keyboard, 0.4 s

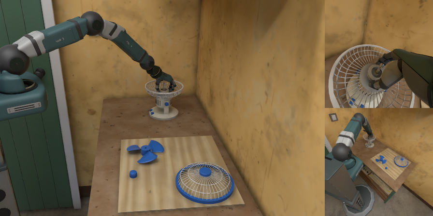R 14 628 1560, -8 95 31, 96 -1 29, 53, tips 14 13 124, 24 81 126, 7 81 125. Base. Camera 777, 0 43 90, 100 -1 0

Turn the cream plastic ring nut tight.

> a2 w2 k23 q38 l20
